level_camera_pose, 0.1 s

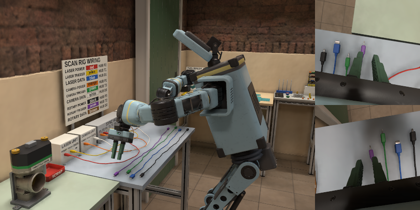R 65 551 1955, 12 91 41, 96 0 -27, 22. L -183 551 1302, -18 91 -38, -90 0 43, 22. Base. Camera 1454, 0 23 97, 100 -1 0
R516638739512591541596500473022 L454638576482591462410500543022 B500500500

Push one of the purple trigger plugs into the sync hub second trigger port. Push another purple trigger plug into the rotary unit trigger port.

R519640740515591539594500465022 L456640574485591461407500536022
